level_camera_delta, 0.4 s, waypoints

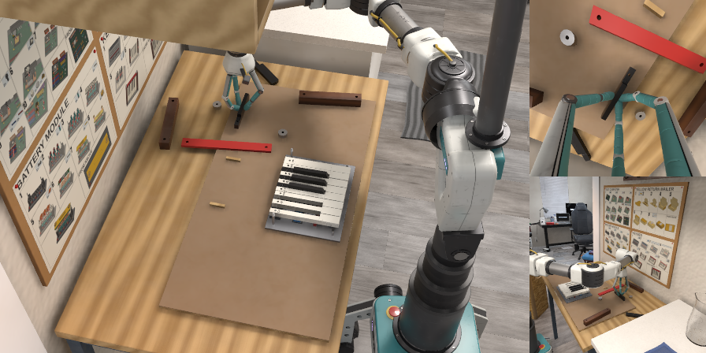R -84 1464 1480, 0 100 0, -97 0 24, 7, tips 0 -13 199, 6 6 197, -5 6 197. Base. Camera 1513, -1 77 64, 100 1 0

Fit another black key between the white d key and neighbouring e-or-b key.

R520447455501524500493t500511497i494494497m506494497 B500500500
